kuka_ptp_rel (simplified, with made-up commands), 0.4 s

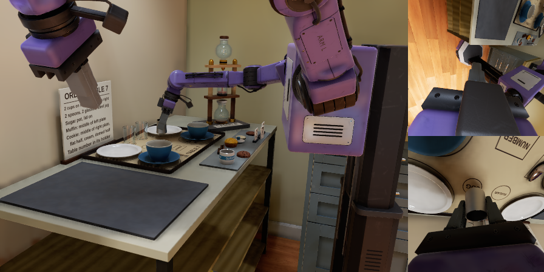R joints 63 60 116 58 -73 -79 2, 625 -519 80, 33 9 -94, -24 97 1, 44. L joints 161 46 -4 66 31 -124 11, 458 481 368, -7 -53 -85, -22 -82 53, 0. Torso joints 737. Base. Camera 201 1000 464, 15 -95 -26, -99 -16 2

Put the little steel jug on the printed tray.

R: PTP_REL {A1 0.11, A2 -0.41, A3 -0.25, A4 -0.68, A5 -0.15, A6 0.34, A7 0.10}
R: GRIP(34.3)
L: PTP_REL {A1 -0.24, A2 -0.04, A3 0.11, A4 -0.17, A5 0.09, A6 -0.05, A7 0.01}
L: GRIP(0.3)
